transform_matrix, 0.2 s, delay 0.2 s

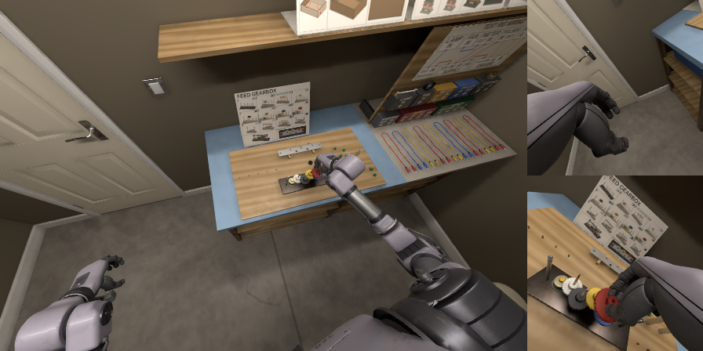R 447 -460 151, 1 0 -100, 97 -25 1, 12, tips 15 32 124, 22 59 126, 5 59 125, -12 43 56, -28 40 51. L 441 389 206, 0 0 -100, -100 0 0, 44, tips 15 -18 124, 23 -76 126, 5 -76 125, -13 -76 122, -34 -77 109. Base. Head -29 62. Camera 216 -32 871, 41 -23 -88, -49 -87 0
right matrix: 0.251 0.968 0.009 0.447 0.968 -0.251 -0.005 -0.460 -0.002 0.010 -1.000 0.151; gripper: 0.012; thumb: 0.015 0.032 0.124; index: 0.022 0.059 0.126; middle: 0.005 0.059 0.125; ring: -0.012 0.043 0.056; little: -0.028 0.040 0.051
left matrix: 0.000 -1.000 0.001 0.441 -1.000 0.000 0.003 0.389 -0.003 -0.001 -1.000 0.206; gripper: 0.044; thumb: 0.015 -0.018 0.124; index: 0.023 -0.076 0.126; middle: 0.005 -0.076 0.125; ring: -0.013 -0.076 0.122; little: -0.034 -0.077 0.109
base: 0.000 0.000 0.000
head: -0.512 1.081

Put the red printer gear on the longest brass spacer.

right matrix: 0.251 0.968 0.008 0.447 0.968 -0.251 -0.004 -0.460 -0.002 0.009 -1.000 0.151; gripper: 0.000; thumb: 0.018 0.055 0.115; index: 0.021 0.047 0.121; middle: 0.005 0.050 0.121; little: -0.027 0.040 0.051
left matrix: 0.000 -1.000 0.000 0.441 -1.000 0.000 0.003 0.389 -0.003 0.000 -1.000 0.206; thumb: 0.014 -0.017 0.124; index: 0.024 -0.076 0.126; ring: -0.014 -0.076 0.122; little: -0.035 -0.077 0.109
base: 0.013 -0.064 0.001
head: -0.510 1.079
